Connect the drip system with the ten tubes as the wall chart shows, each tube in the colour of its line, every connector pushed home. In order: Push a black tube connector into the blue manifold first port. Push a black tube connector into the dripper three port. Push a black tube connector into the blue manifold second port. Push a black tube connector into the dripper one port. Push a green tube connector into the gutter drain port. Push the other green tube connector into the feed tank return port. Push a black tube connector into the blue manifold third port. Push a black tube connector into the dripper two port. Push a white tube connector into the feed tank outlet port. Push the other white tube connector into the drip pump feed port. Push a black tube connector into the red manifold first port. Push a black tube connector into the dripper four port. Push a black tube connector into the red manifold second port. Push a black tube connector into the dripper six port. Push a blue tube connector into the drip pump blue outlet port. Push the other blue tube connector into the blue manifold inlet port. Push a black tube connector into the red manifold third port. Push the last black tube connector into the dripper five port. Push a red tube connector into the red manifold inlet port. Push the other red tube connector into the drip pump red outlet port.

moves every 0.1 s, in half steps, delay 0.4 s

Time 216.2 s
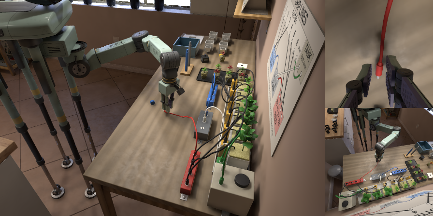C539 R505668459497600502429500430021e470621540

R500510500484506484500
R498510499483508486500
R498512499482508487500
R500518500482506487500
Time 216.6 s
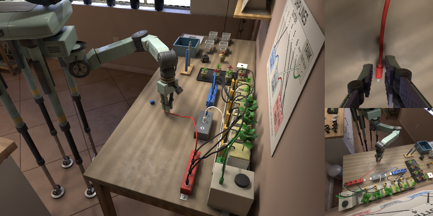C539 R505669459504600496427500432018e469622543

R500520500485506487500
R497518501491504492500
R500512500497502498482
hold
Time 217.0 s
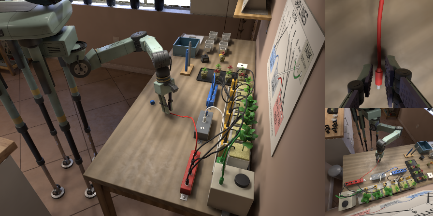C539 R505672459514598483423500436018e467626553

R500502500
hold
hold
hold
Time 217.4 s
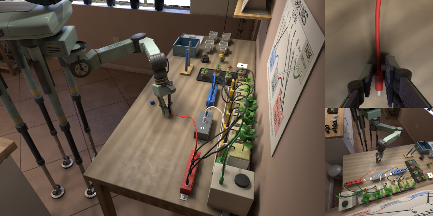C539 R505675459518596477421500438016e465630558

hold
hold
R500478496500498500500
R502452489498496499500
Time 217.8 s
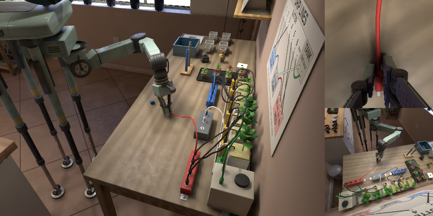C539 R505675459518596477421500438011e465630558

R507432472491484492500
R513430454484470484500
R518442441475460472500
R522454434468452459500e502474480
R526466432468448451500e509474464
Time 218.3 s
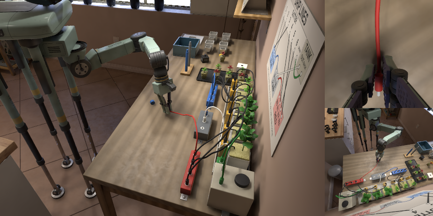C539 R505670458519595477422500437010e465628557

R528476428470448448500e519472432
R532482429477448445500e526474399
R535486432481448441500e530486369
R540490440487448439500e524494347
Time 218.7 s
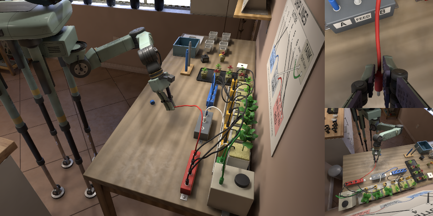C539 R509657446545584470444501417010e465620552

R543492449494448439500e514508340
R544498461501448443500e499510335
R548504470505450447500e480502336
R559504486507458460500e474502374
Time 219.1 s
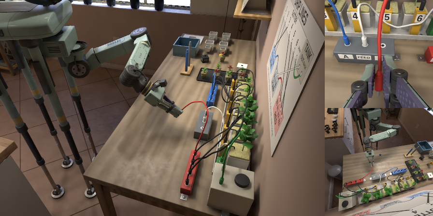C539 R515654433579558480476500403010e470615532

R568504498504470477500e479510416
R562508508503484490500e487504458
R546508513e496498491
R525504510
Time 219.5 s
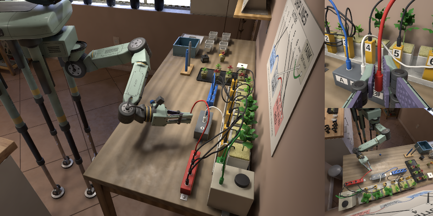C539 R526653422597515518518499402010e470616497

R510504506
hold
hold
hold
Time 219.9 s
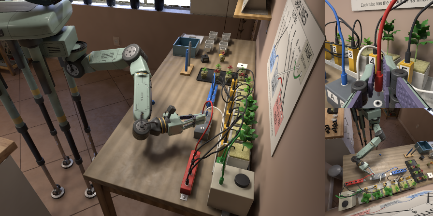C539 R538654423595503532532498405010e467617486

hold
R500510500
R501518498
R501522498
R500520500
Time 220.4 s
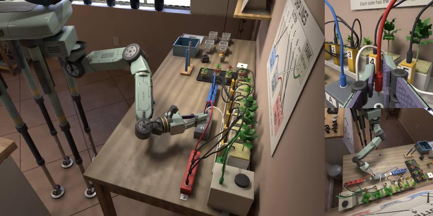C539 R540654423595503532532498405010e467617486

R500518500
R500516500
R500514500
R500514500
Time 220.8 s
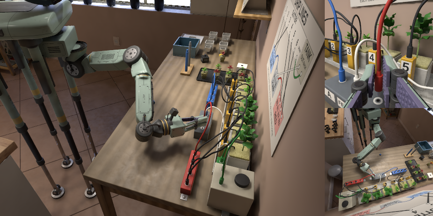C539 R540658423595503532532498405010e468619485

R500518500499500502500
R500524500
R500528500
R500532500
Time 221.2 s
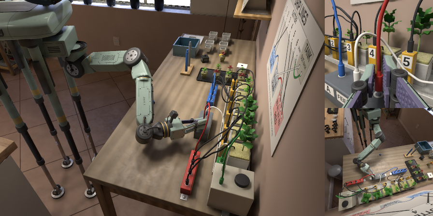C539 R540661423595503532532498405010e468621485

R500526500
hold
hold
R500512500
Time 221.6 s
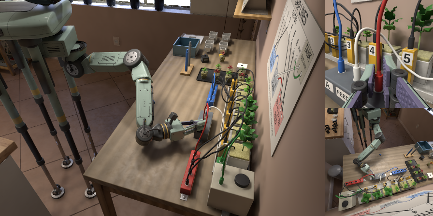C539 R540663423595502532532497405011e468623484

R500504500500500507510
R500502500
R500498500
hold
R498498499500500500500
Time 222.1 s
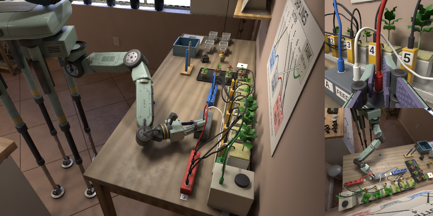C539 R540663423595502532532498405010e468623484

R486498496
R470492492
R451484493499506502500
R439480497499514506500
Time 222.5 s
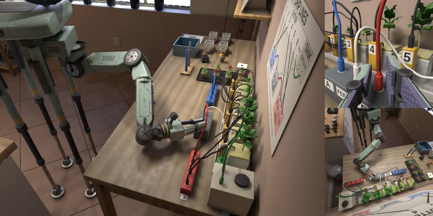C539 R540663423595504532532498405021e468623485

R437478510496528523500e502434573
R440482520492540542500e504426620
R444488532496546555500e512466662
R447492539500548564519e516518680
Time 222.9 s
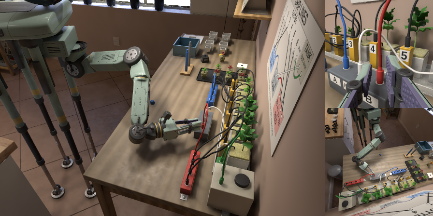C539 R531661422596505528528498404021e468620485

R450490547506550566500e500526671
R449488556512552567500e481512653
R448492562518550564500e474506621
R449496568524550562500e476512593
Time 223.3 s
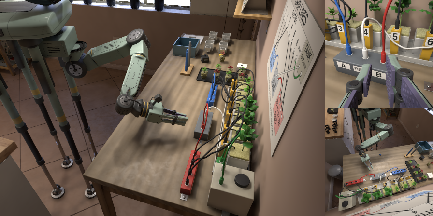C539 R518657427593537499499500400021e469609509

R449498572529550561500e484516560
R449498577534552561500
R452502579540552558500
R455506578546550552500
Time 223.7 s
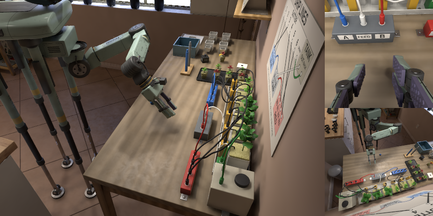C539 R507656439560577477462501407040e467612541

R458510577550550545500
R462514573551548539500
R467522569545544531500e502478473
R472530565536538521500e494478490
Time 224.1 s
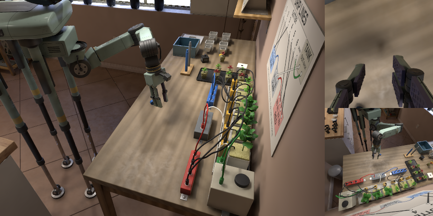C539 R496656456515598487430501428040e465615550

R480538546522524510500e497496505
R488542528
R496528511502502501500
hold
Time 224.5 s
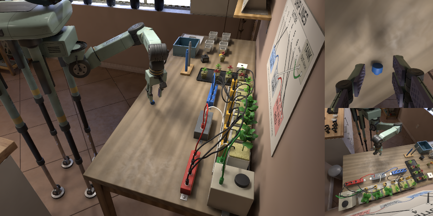C539 R488660471491597520410500457040e466612544

hold
hold
R501514498500502500496
R501526498500502500493
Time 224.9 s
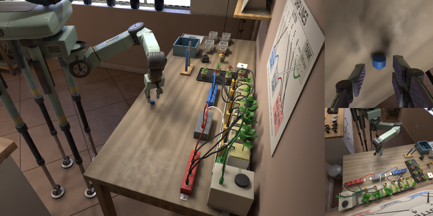C539 R486667477490596527407500464040e465613546

R501530498
R500528500
R498522499
R500516500
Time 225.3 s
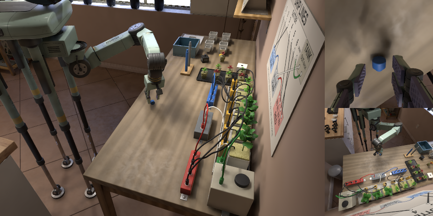C539 R486669476490596528406500465036e466613546

R500510500
hold
R500502500
R500502500500500500483
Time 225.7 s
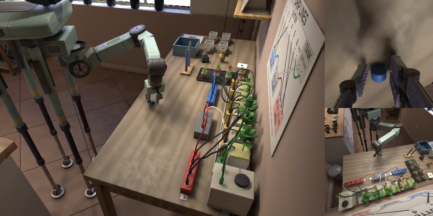C539 R486674476490596528406500465033e467616546

hold
hold
hold
hold
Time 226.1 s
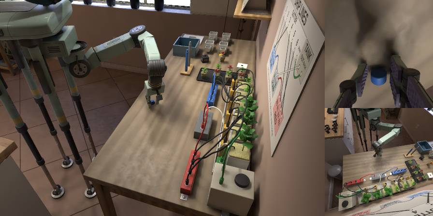C539 R486675476490596528406500465032e467617546

hold
hold
R500500500500500500504
hold
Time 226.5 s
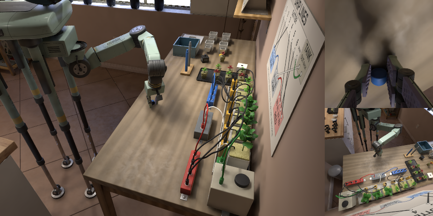C539 R486675476490596528406500465023e467617546

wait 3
R501488503496500500500
R500476504490500497500
R497474505479500492500
R496476507468500488500
R497482512460500486500
R495484516454500483500
R494488515450500483500
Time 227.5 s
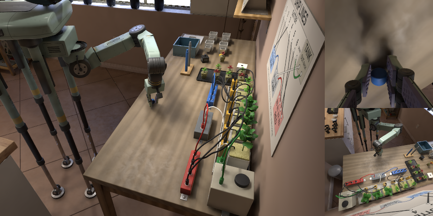C539 R486673477491597524406500465023e466616548

R494490515448500482500
R494494518447500481500
R494498518447500481500
R493500517447500481500e411634566
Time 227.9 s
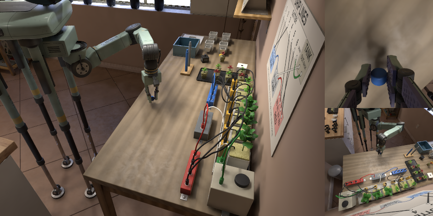C539 R485668479502600496406500465023e457621567

R493502517447502481500
R495506516448502482500
R495510516448500482500
R494512515450500483500
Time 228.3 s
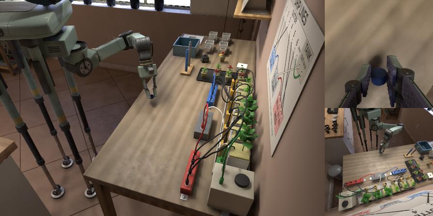C539 R484667483516589458406500465023e441640588

R495512513453500485500
R496514511461500487500
R498512508471500490500
R497514505481500493500
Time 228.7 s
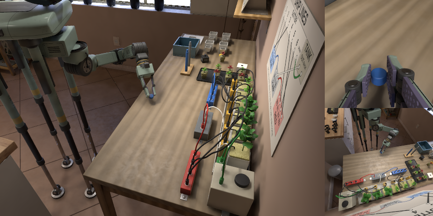C539 R482668486527562427406500465023e418673594

R498516503489500496500
hold
hold
hold
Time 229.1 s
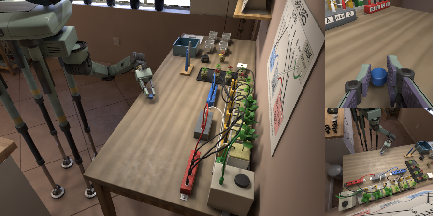C539 R482670489533535412406500465023e399699585

R500502500
R500504500
R500506500
R500506500
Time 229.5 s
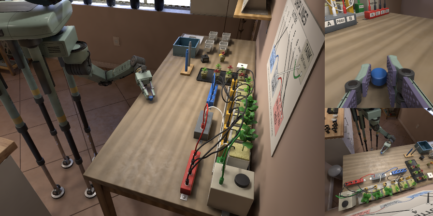C539 R481672489533529410406500465023e395704582

R500506500
R500504500
R500504500
R500504500
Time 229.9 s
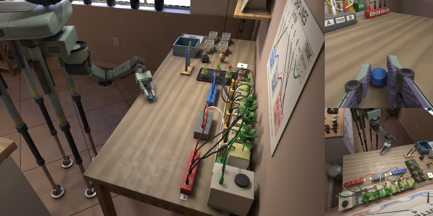C539 R481673489533530410406500465023e395704581

R500500500
hold
hold
hold
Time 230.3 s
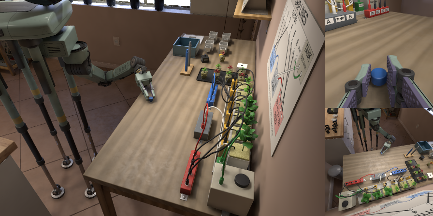C539 R481674489533529410406500465023e394705581

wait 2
R500500500500500500519
R500498500500500500521
R500482500
R500464500501500498532
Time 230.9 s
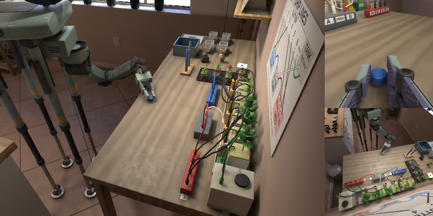C539 R481674489533530410406500465023e394705581

R500444500
R500428500498500499540
R501408505497498501540
R502392508497494501540
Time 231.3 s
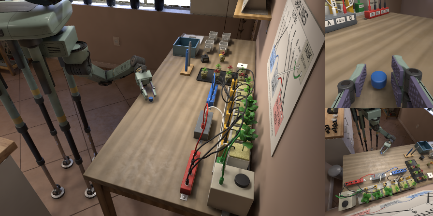C539 R481671489533530411406500465040e395704582

R503382511498490499540
R503376515497484498540
R504370521495478497500
R507370525493472496500
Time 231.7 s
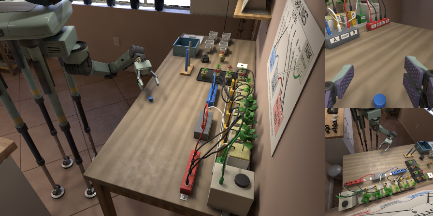C539 R482654490534530411407500464076e404694588

R507376527491468495500
R509380533490464494500
R507396539491466492500
R509416544492470491500
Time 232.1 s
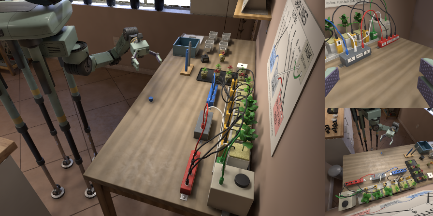C539 R482627494547528416413500452111e411672597

R510444547490478490500
R510470547490486490500
R505488531
R501496510497498498500
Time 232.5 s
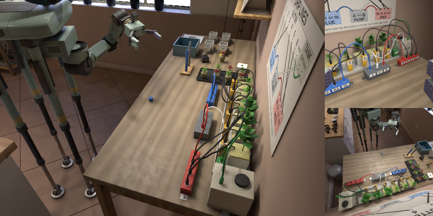C539 R484603501567521429427501432120e408649603

hold
hold
hold
hold
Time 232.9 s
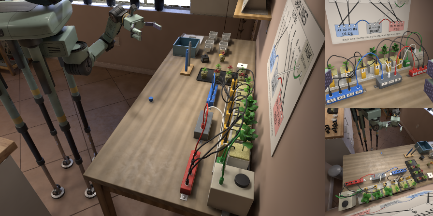C539 R485596509574514434433500425120e402649604

hold
hold
hold
hold
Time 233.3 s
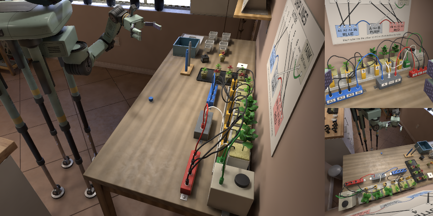C539 R485596508574514434434500425120e402649604

hold
hold
hold
hold
